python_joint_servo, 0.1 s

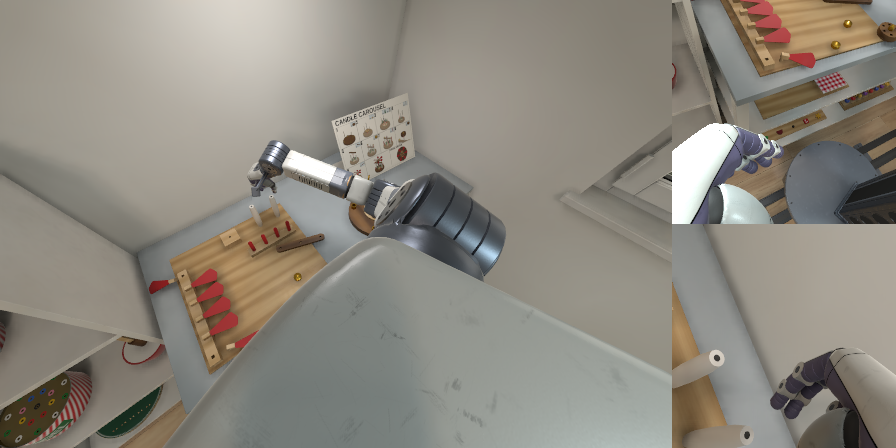R joints 20 42 -16 90 29 -63 1, 599 -415 933, 4 -26 -97, 99 15 0, 36, tips 15 22 125, 24 72 126, 7 72 126, -10 40 66, -21 39 60. L joints -57 39 48 133 95 -92 -11, 151 332 1006, -57 -36 -74, -79 49 37, 96, tips 15 12 123, 21 -106 124, 4 -106 125, -13 -107 122, -28 -104 102. Torso joints 820. Base. Head -58 55. Camera 88 -62 1521, 30 -49 -82, -85 -53 0
right.servo_j([0.352, 0.733, -0.276, 1.578, 0.511, -1.102, 0.017])
right.gripper.move(0.036)
right.move_thumb(0.015, 0.022, 0.125)
right.move_index(0.024, 0.072, 0.126)
right.move_middle(0.007, 0.072, 0.126)
right.move_ring(-0.010, 0.040, 0.066)
right.move_little(-0.021, 0.039, 0.060)
left.servo_j([-0.995, 0.679, 0.838, 2.316, 1.651, -1.601, -0.191])
left.gripper.move(0.096)
left.move_thumb(0.015, 0.012, 0.123)
left.move_index(0.021, -0.106, 0.124)
left.move_middle(0.004, -0.106, 0.125)
left.move_ring(-0.013, -0.107, 0.122)
left.move_little(-0.028, -0.104, 0.102)
torso.move(0.820)
base.move(0.000, 0.000, 0.000)
head.move(-1.013, 0.958)

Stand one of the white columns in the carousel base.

right.servo_j([0.343, 0.724, -0.281, 1.558, 0.502, -1.074, 0.013])
right.move_middle(0.007, 0.073, 0.126)
left.servo_j([-0.995, 0.679, 0.838, 2.317, 1.651, -1.601, -0.190])
head.move(-1.011, 0.958)
